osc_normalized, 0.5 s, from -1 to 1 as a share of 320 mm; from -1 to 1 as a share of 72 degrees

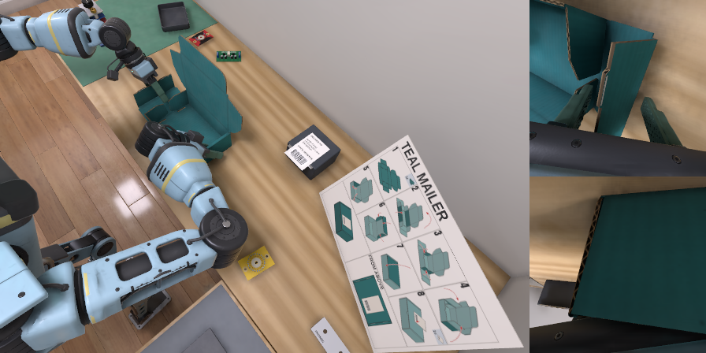R 558 -124 29, 63 -29 -72, 12 95 -27, 27. L 586 161 42, 5 -44 -90, 11 90 -43, 66. Base. Camera 294 -504 769, 37 26 -89, 65 -76 5

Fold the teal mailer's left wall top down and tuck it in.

[0.000, 0.000, 0.000, 0.000, 0.000, 0.000, 0.51, -0.008, -0.109, 0.115, -0.094, 0.000, 0.009, -0.50, 0.000, 0.000, 0.000]
